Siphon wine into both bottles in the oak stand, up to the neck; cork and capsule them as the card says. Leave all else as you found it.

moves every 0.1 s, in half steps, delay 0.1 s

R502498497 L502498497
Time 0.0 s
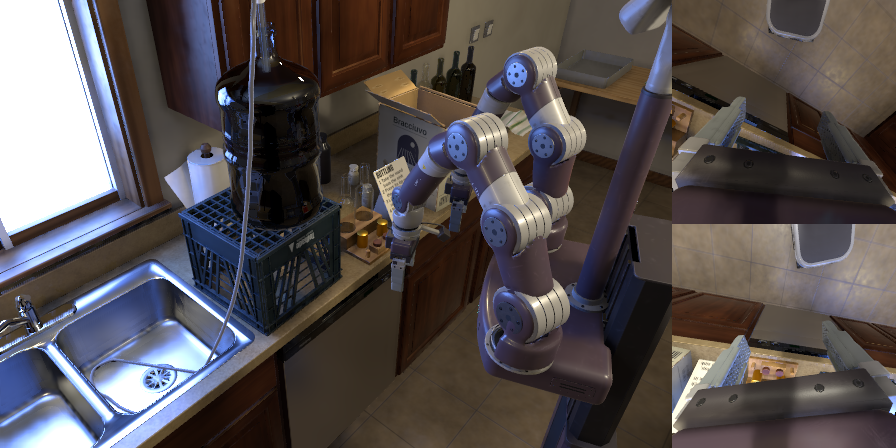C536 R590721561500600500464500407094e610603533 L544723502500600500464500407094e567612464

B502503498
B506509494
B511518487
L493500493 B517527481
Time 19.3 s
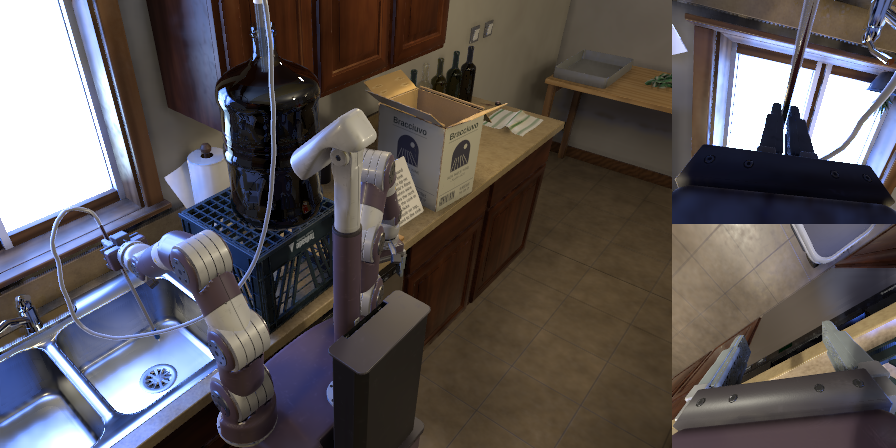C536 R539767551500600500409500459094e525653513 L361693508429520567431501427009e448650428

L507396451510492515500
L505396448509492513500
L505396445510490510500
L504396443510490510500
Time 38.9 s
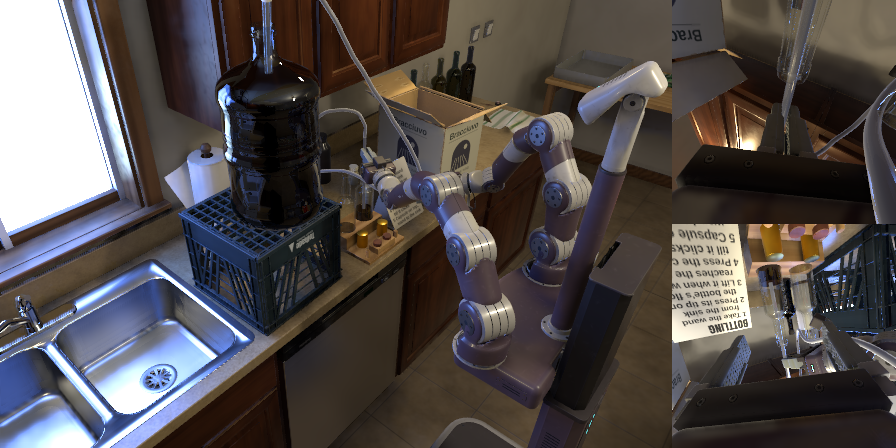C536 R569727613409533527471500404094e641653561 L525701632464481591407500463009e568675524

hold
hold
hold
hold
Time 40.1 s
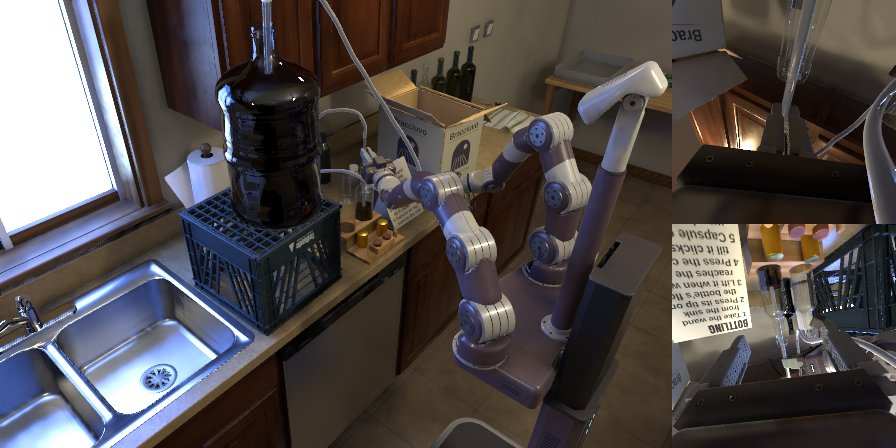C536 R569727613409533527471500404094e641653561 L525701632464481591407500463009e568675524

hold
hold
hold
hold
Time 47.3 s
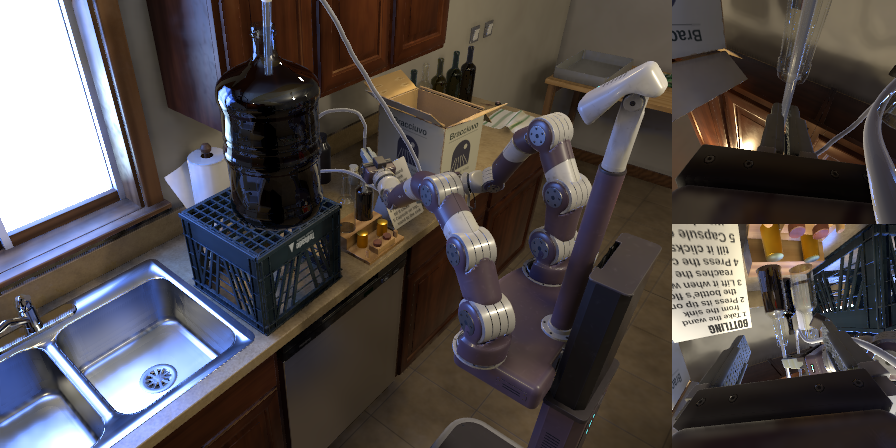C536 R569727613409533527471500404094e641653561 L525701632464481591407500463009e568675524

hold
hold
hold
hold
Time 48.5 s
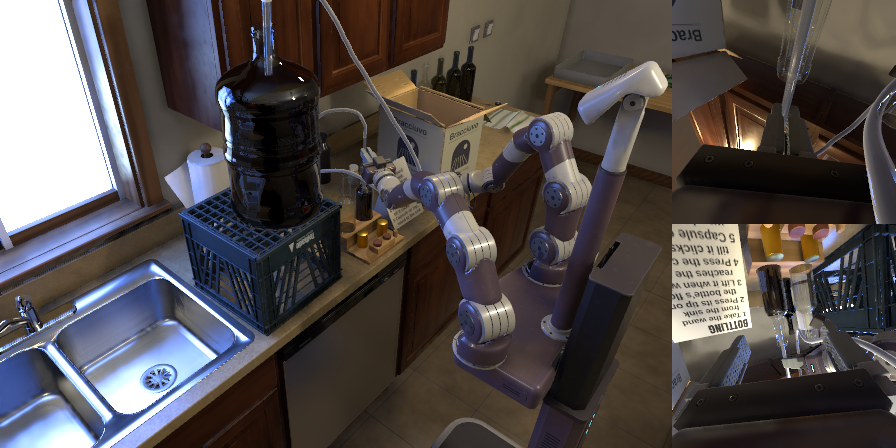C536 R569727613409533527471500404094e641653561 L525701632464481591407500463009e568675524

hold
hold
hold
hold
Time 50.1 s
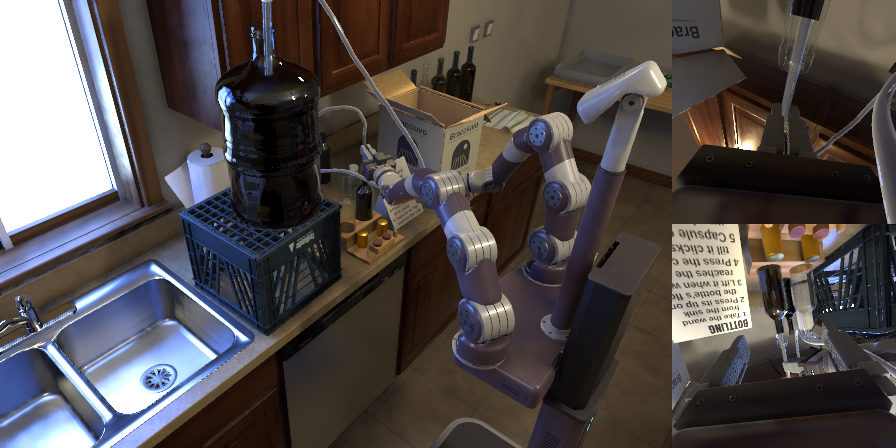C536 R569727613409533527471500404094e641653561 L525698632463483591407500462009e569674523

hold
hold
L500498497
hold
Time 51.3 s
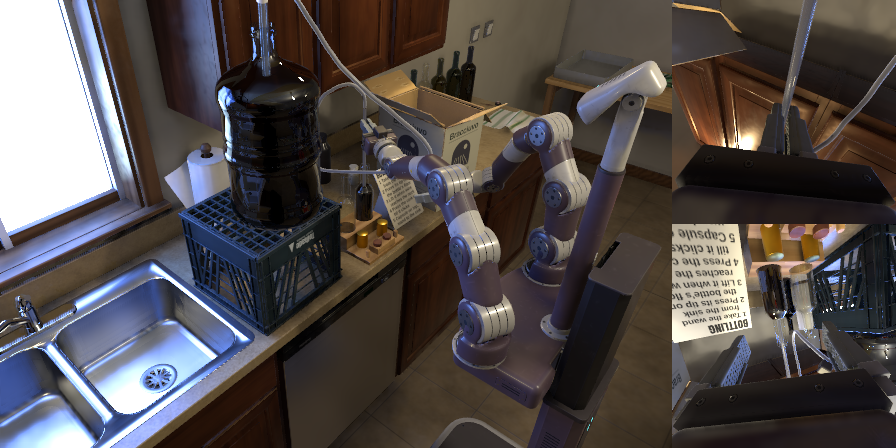C536 R569727613409533527471500404094e641653561 L525671632463484592407500463009e572664515

L500392497
L500392497
L501394494
L500398493
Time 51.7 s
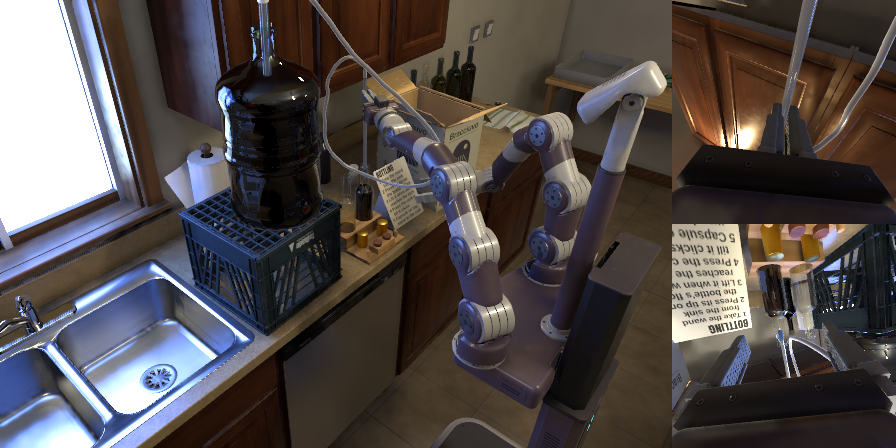C536 R569727613410533527471500404094e641653561 L525647632463484592407500463009e572663515

L488414479503498500500
L468440459503492500500
L455468444500490500500
L449490440500488500500
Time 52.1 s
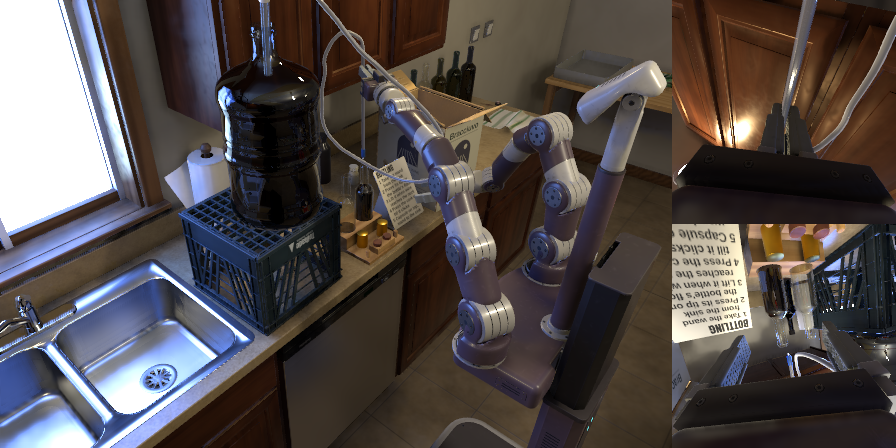C536 R569727613409533527471500404094e641653561 L519631624459484590409500458009e570661512

L452506444501490502500
L455518448500490500500
L466518460500492500500
L483508480
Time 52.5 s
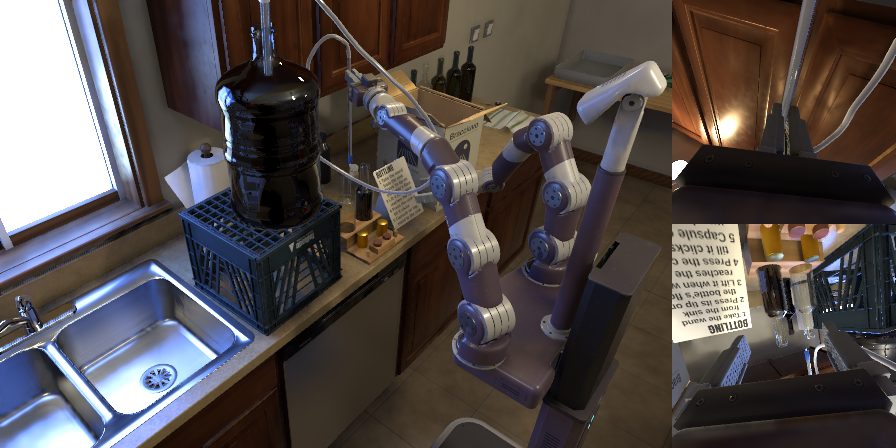C536 R569727613409533527471500404094e641653561 L510634614453483587412500452009e570657504

L498500494500498500500
L502498499
hold
hold
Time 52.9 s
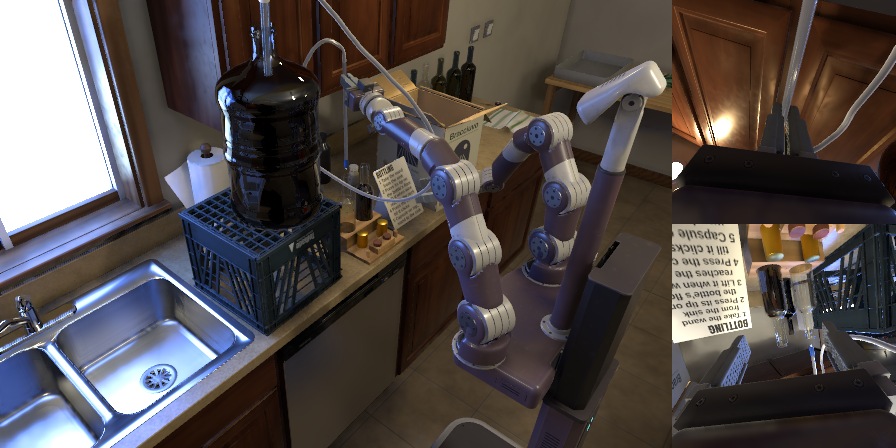C536 R569727613409533527471500404094e641653561 L509635614452483586413500451009e570657504

hold
hold
hold
L502498496
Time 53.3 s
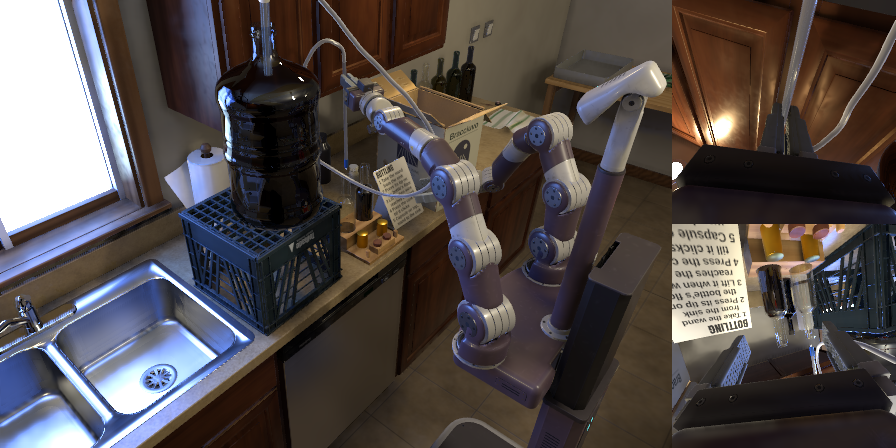C536 R569727613409533527471500404094e641653561 L509635614452483586413500451009e570657504

hold
hold
hold
hold
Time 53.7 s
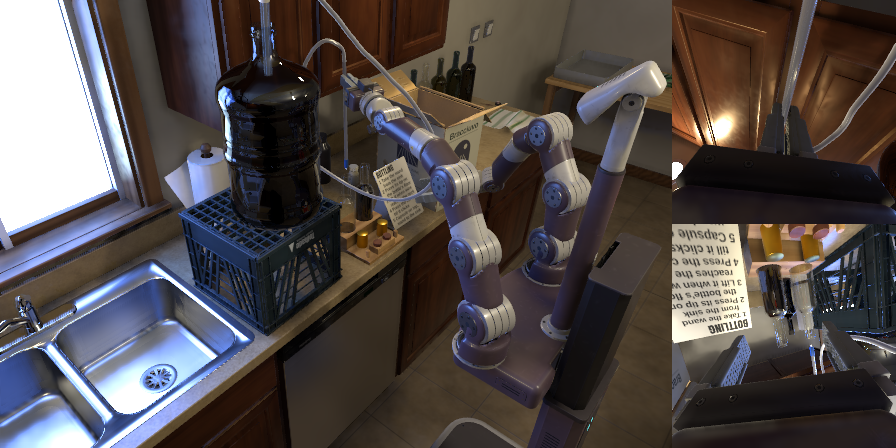C536 R569727613410533527471500404094e641653561 L509635614452483586413500451009e570657504

hold
hold
hold
hold
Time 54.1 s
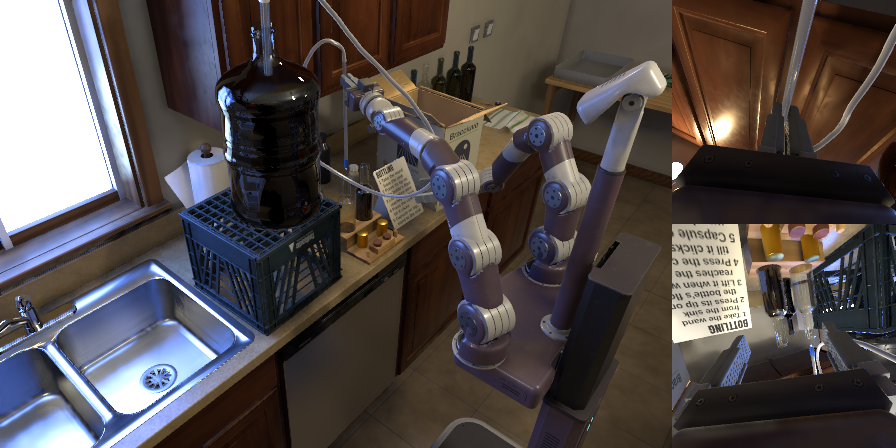C536 R569727613410533527471500404094e641653561 L509635614452483586413500451009e570657504

hold
hold
L502500496
L502510496
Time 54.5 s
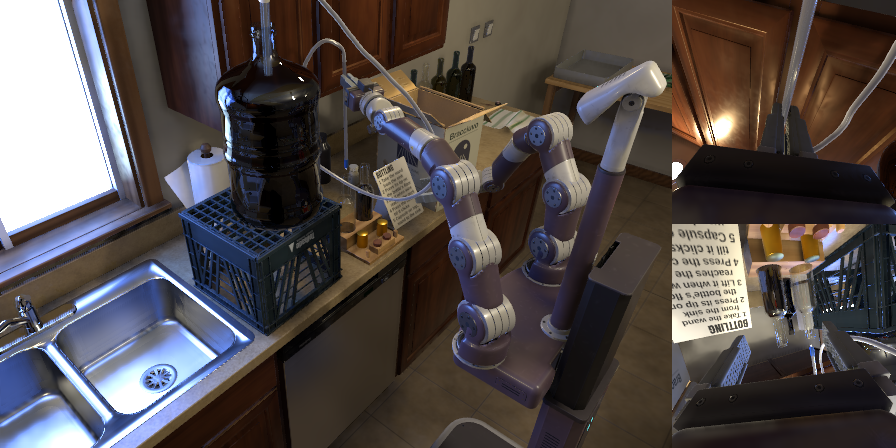C536 R569727613410533527471500404094e641653561 L509635614452483586413500451009e570657504

L500522497
L500528497
L500530497
L502532496
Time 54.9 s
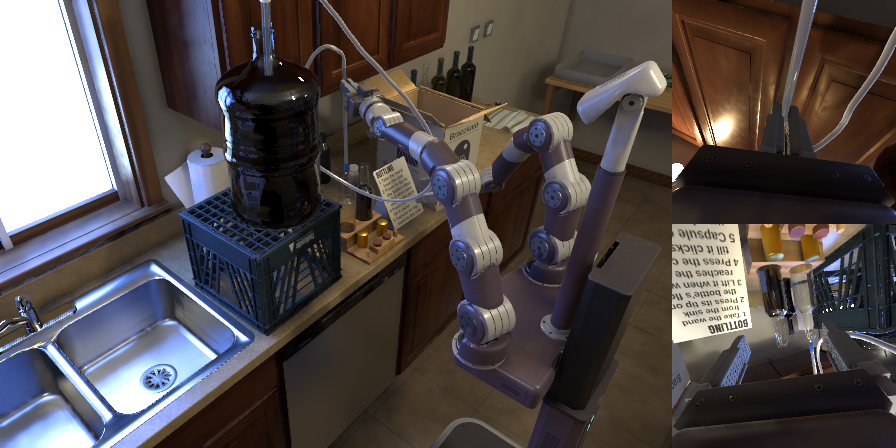C536 R569727613409533527471500404094e641653561 L509641614452483586413500451009e571656503

L502534496
L502546496
L500562497
L500576497
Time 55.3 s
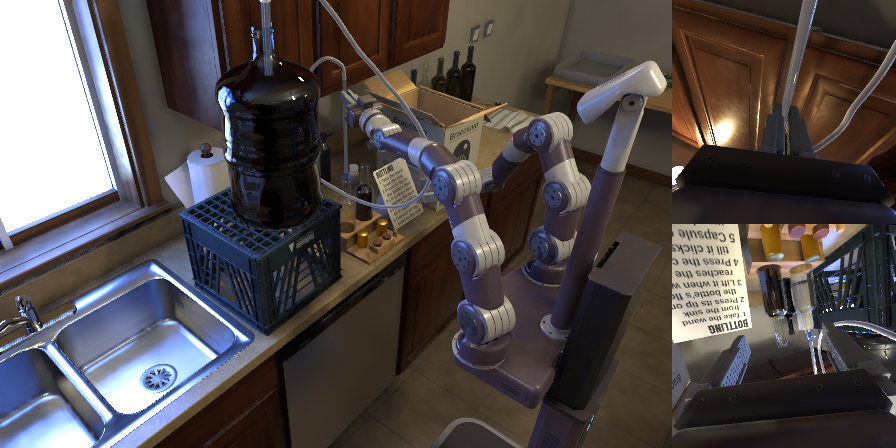C536 R569727613409533527471500404094e641653561 L509650613452483586413500452009e571657503

L500588497
L500594497
L500594497
L502594496
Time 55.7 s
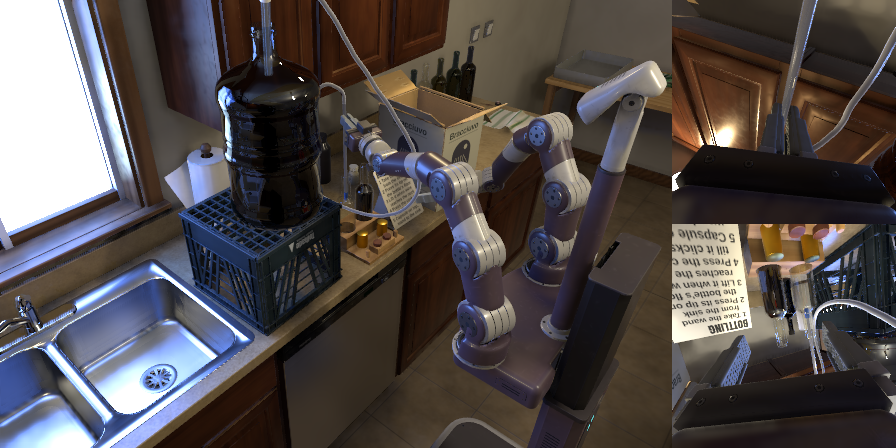C536 R569727613410533527471500404094e641653561 L509670613452483586412500452009e569660506

L502594496
Re500502500 L500592497e481524536
L500586497
L500564497501498502500
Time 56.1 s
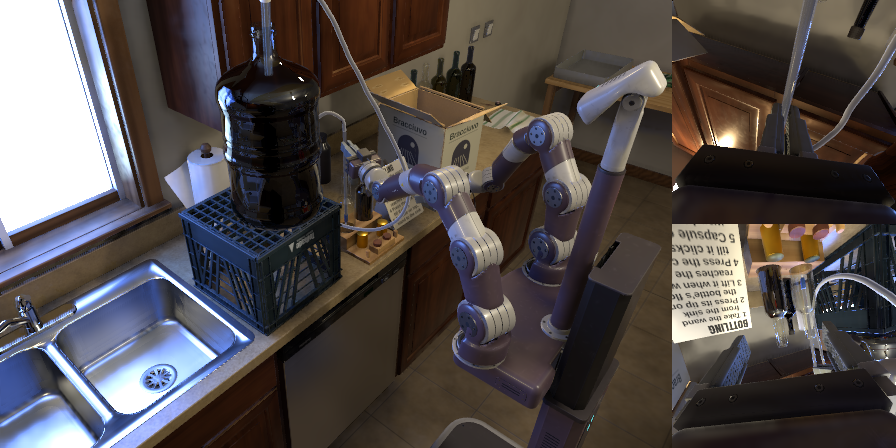C536 R569727613409533527471500404094e641653561 L509693613452483586412500452009e565665513

L500542497
L502528499
L502524496
L500516497
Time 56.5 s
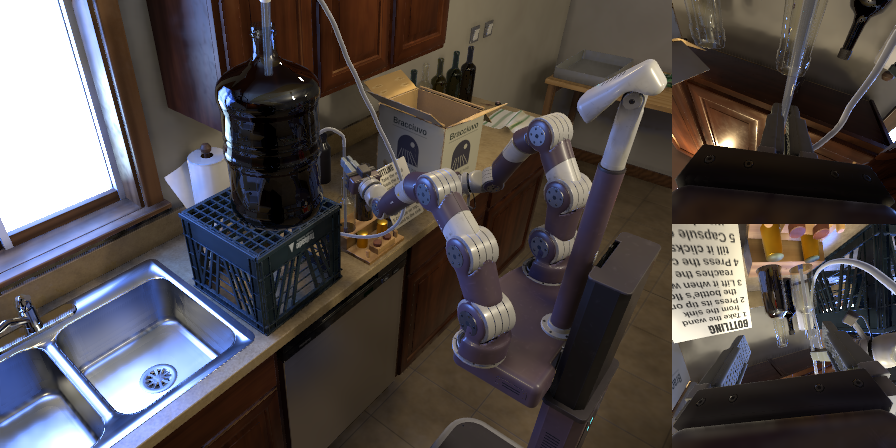C536 R569727613409533527471500404094e641653561 L509701614452482586413500451009e564669516

L499510498497500500500
hold
hold
hold
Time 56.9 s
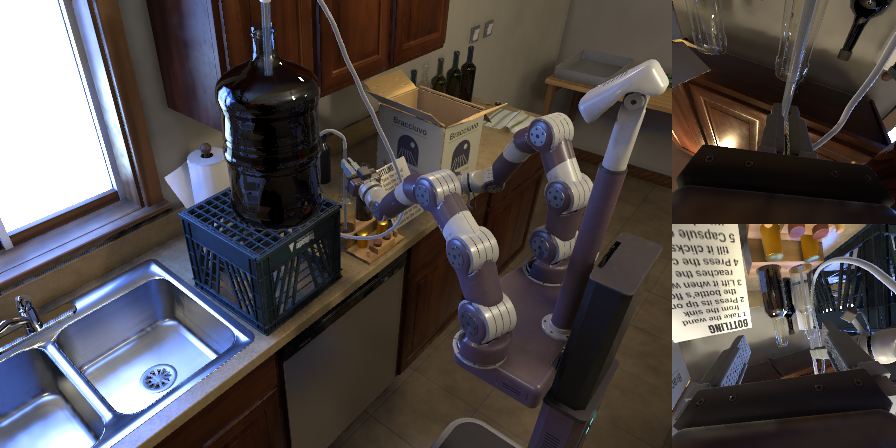C536 R569727613409533527471500404094e641653561 L509701613452481586413500451009e564669516

hold
hold
hold
hold
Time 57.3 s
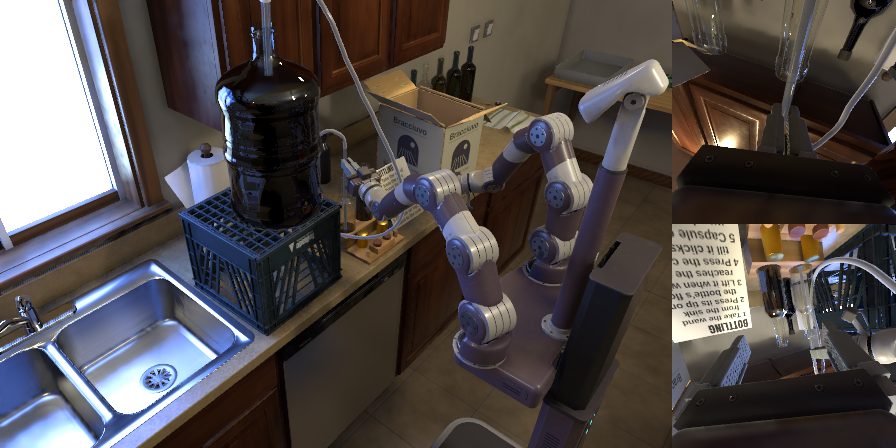C536 R569727613409533527471500404094e641653561 L509701613452481586413500451009e564669517

hold
hold
hold
hold
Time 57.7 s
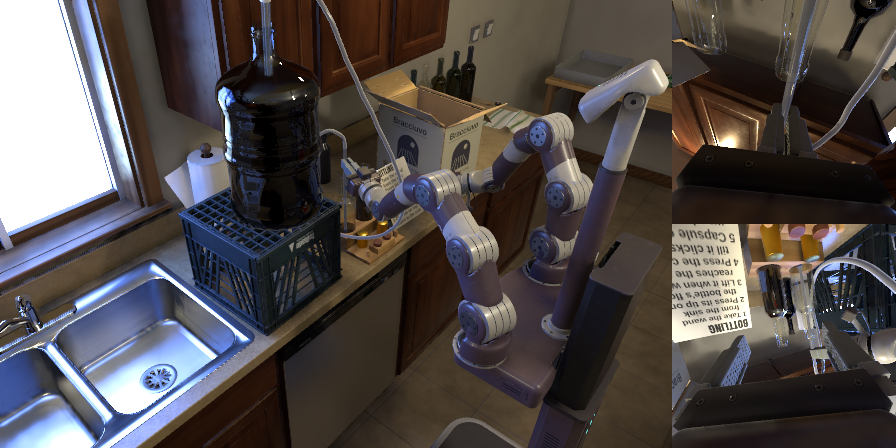C536 R569727613409533527471500404094e641653561 L509701613452481586413500451009e564670517

hold
hold
hold
hold
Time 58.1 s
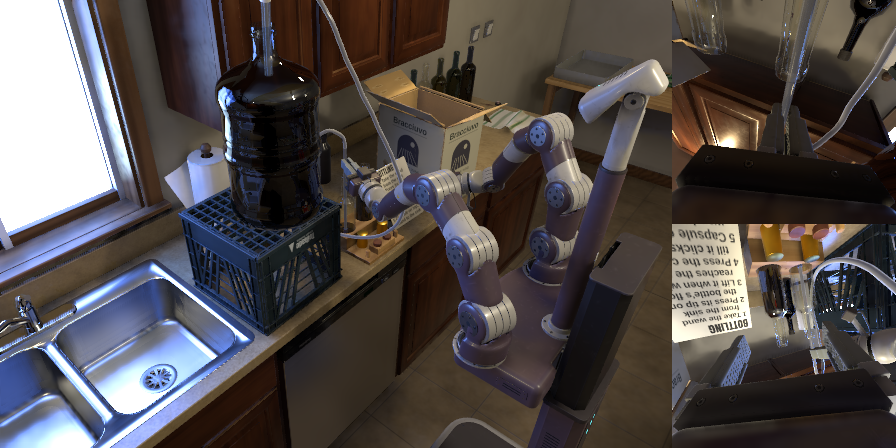C536 R569727613409533527471500404094e641653561 L509701613452481586413500451009e564670517

hold
hold
hold
hold
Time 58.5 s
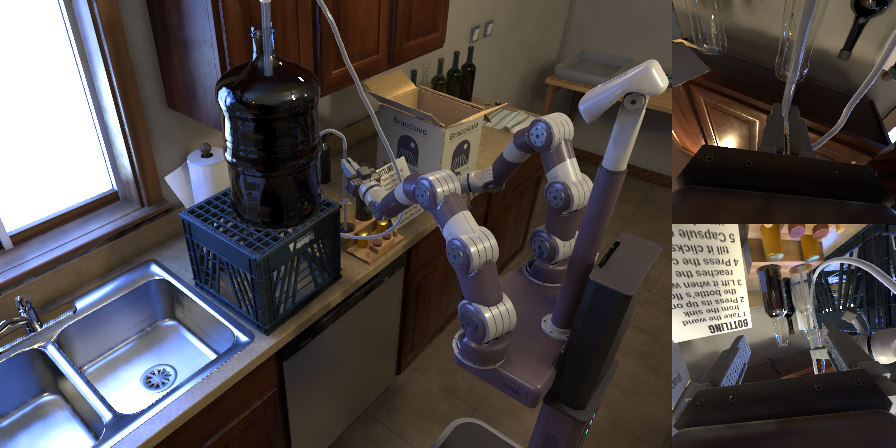C536 R569727613409533527471500404094e641653561 L509701614452481586413500451009e564670517

hold
hold
hold
hold
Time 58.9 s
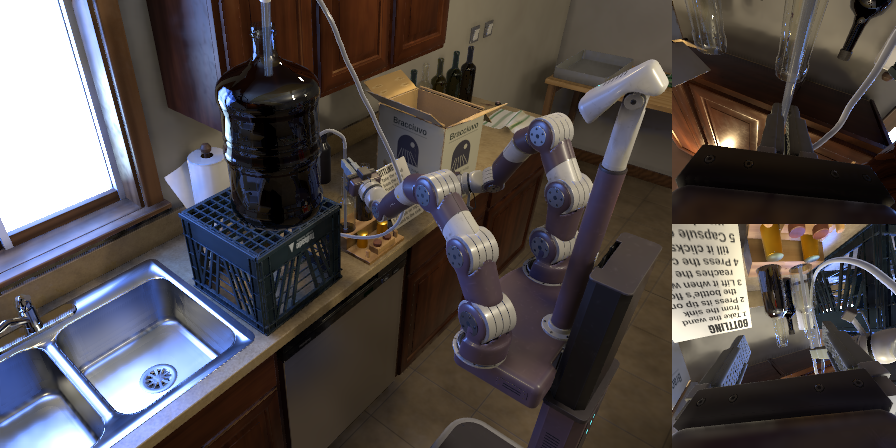C536 R569727613409533527471500404094e641653561 L509701614452481586413500451009e564670517

hold
hold
hold
hold
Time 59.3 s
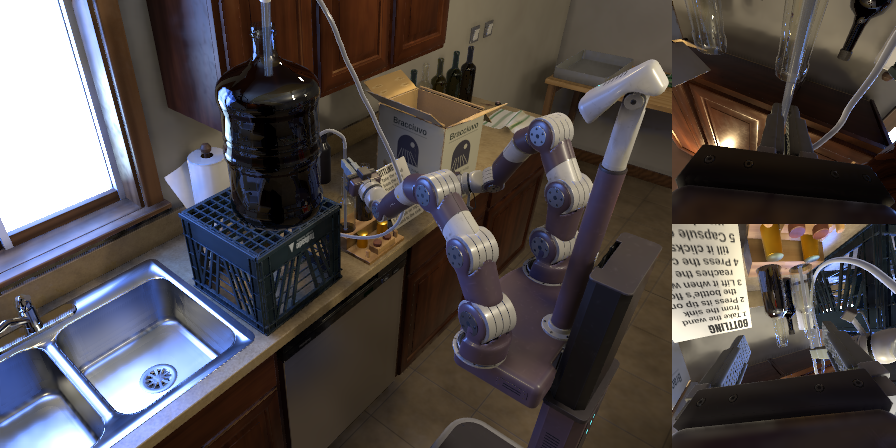C536 R569727613409533527471500404094e641653561 L509701614452481586413500451009e564670517

hold
hold
hold
hold
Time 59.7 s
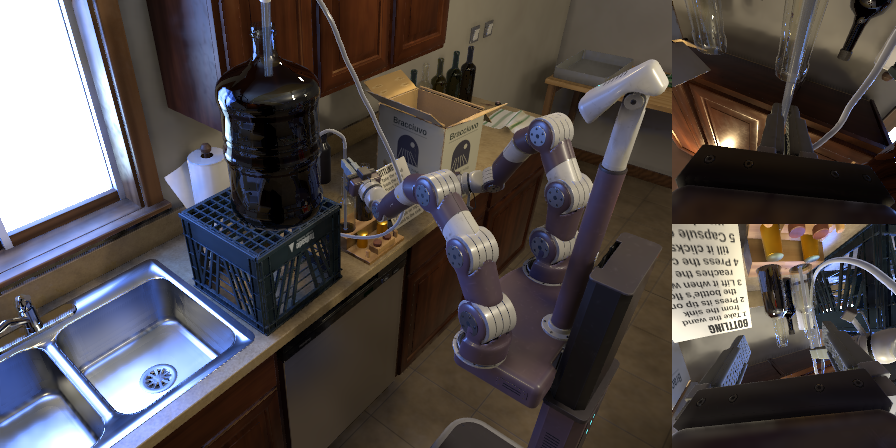C536 R569727613409533527471500404094e641653561 L509701614452481586413500451009e564670517

hold
hold
hold
hold
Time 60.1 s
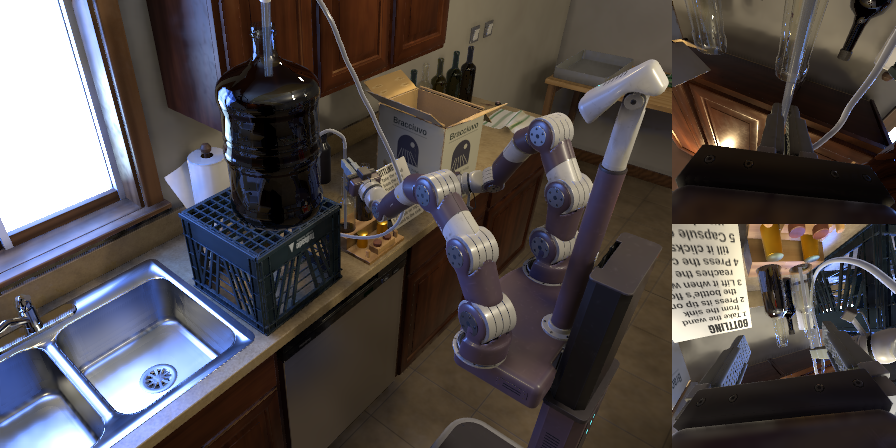C536 R569727613409533527471500404094e641653561 L509701614452481586413500451009e564670517

hold
hold
hold
hold
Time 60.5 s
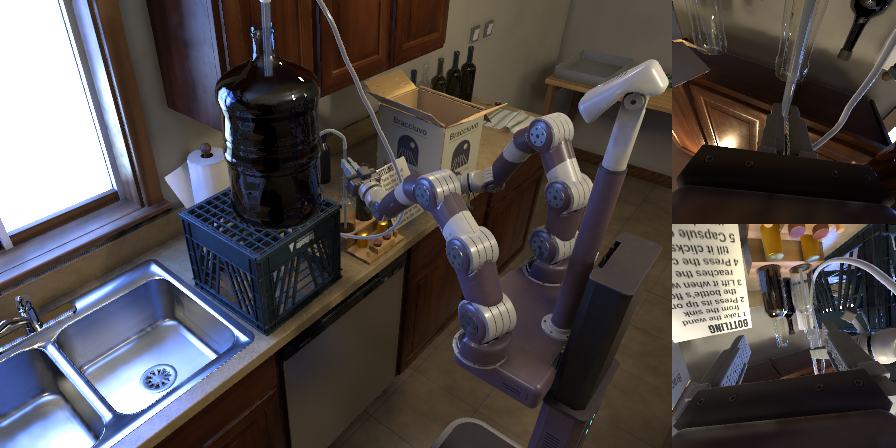C536 R569727613409533527471500404094e641653561 L509701614452481586413500451009e564670517

hold
hold
hold
hold
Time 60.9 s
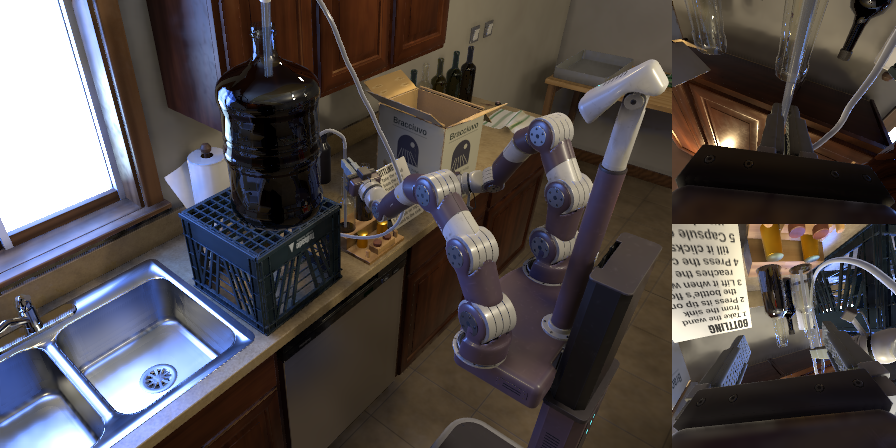C536 R569727613409533527471500404094e641653561 L509701614452481586413500451009e564670517

hold
hold
hold
hold
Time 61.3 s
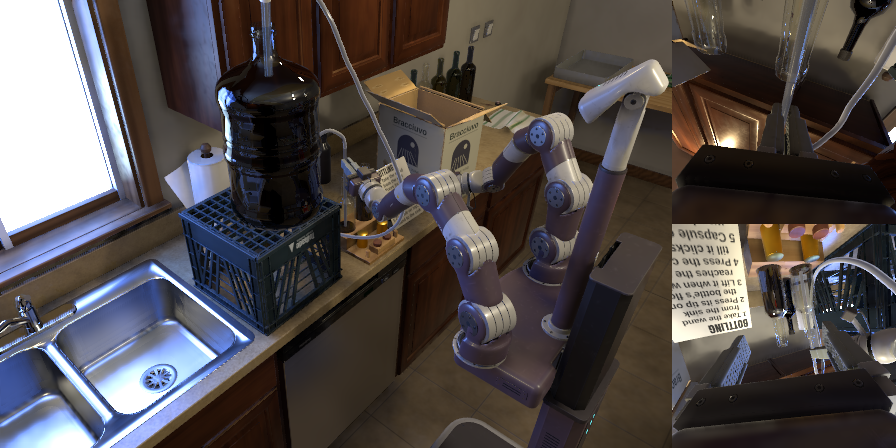C536 R569727613409533527471500404094e641653561 L509701614452481586413500451009e564670517

hold
hold
hold
hold
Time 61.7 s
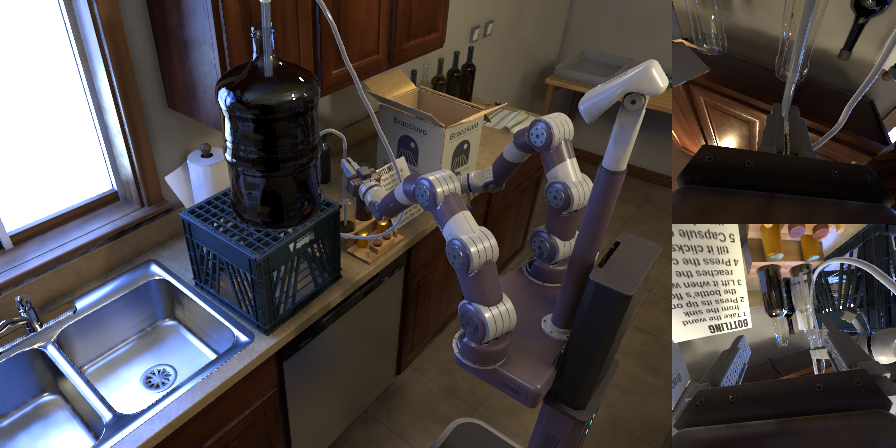C536 R569727613409533527471500404094e641653561 L509701614452481586413500451009e564670517

hold
hold
hold
hold
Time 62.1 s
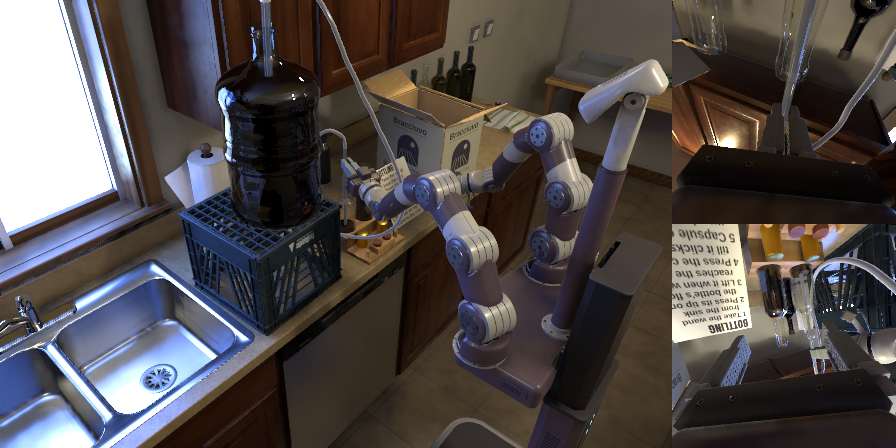C536 R569727613409533527471500404094e641653561 L509701614452481586413500451009e564670517

hold
hold
hold
hold
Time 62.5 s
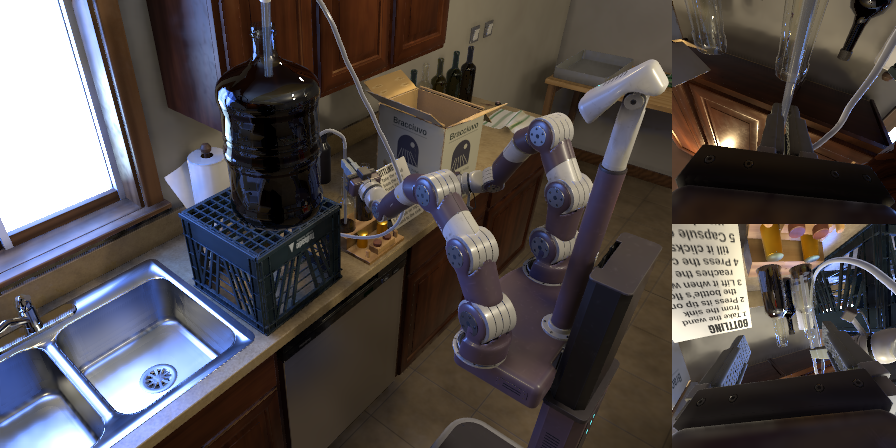C536 R569727613409533527471500404094e641653561 L509701614452481586413500451009e564670517

hold
hold
hold
hold
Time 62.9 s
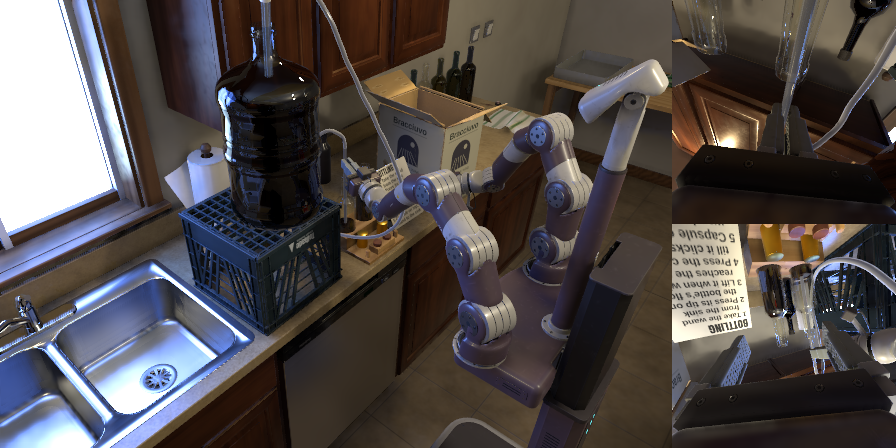C536 R569727613409533527471500404094e641653561 L509701614452481586413500451009e564670517

hold
hold
hold
hold
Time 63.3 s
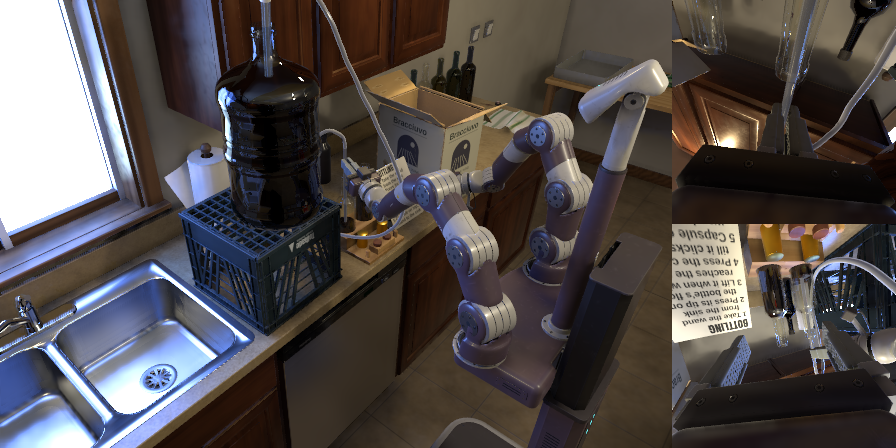C536 R569727613409533527471500404094e641653561 L509701614452481586413500451009e564670517

hold
hold
hold
hold
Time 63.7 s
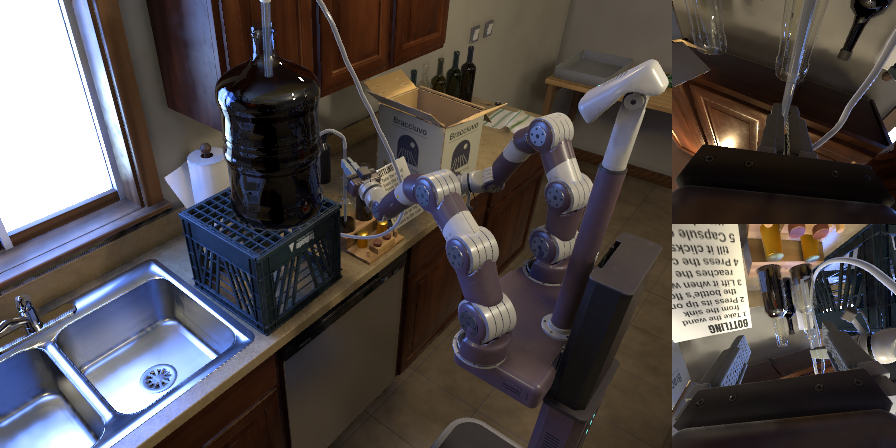C536 R569727613409533527471500404094e641653561 L509701614452481586413500451009e564670517

hold
hold
hold
hold
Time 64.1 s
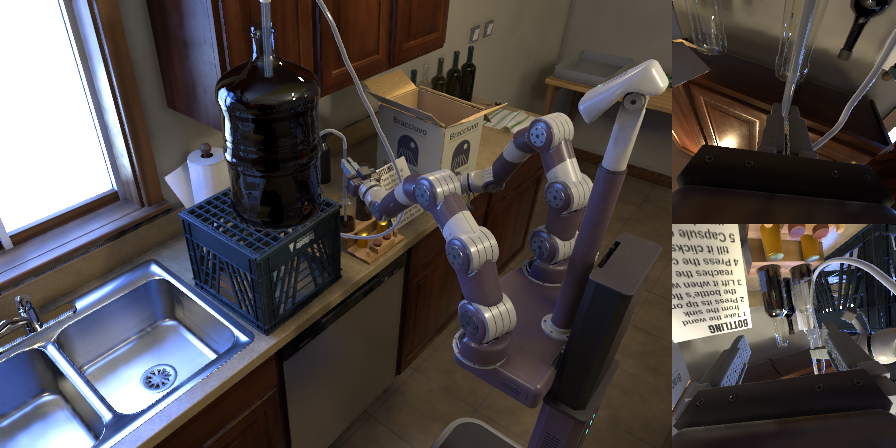C536 R569727613409533527471500404094e641653561 L509701614452481586413500451009e564670517

hold
hold
hold
hold
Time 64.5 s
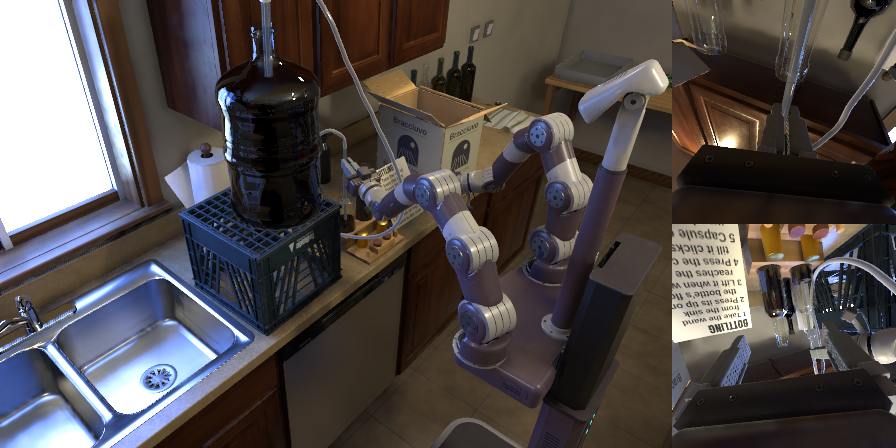C536 R569727613409533527471500404094e641653561 L509701614452481586413500451009e564670517

hold
hold
hold
hold
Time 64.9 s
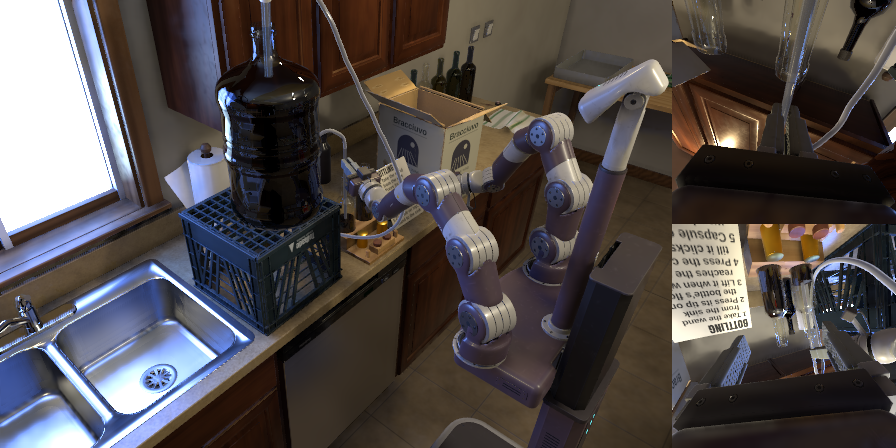C536 R569727613409533527471500404094e641653561 L509701614452481586413500451009e564670517

hold
hold
hold
hold
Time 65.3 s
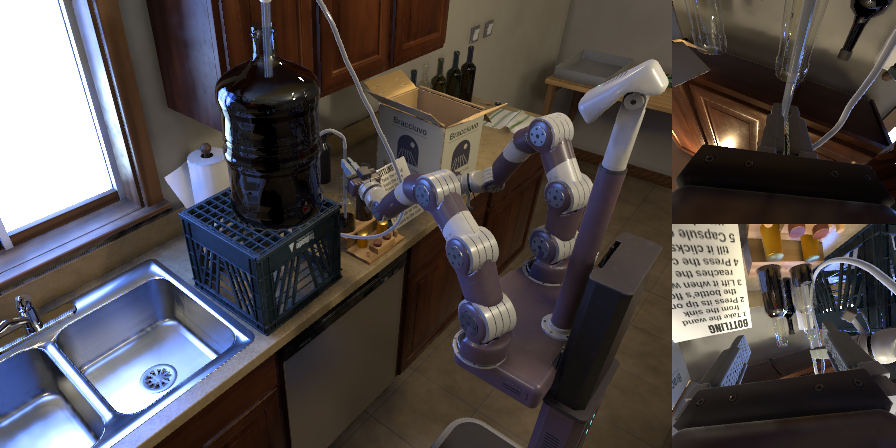C536 R569727613409533527471500404094e641653561 L509701614452481586413500451009e564670517

hold
hold
hold
hold
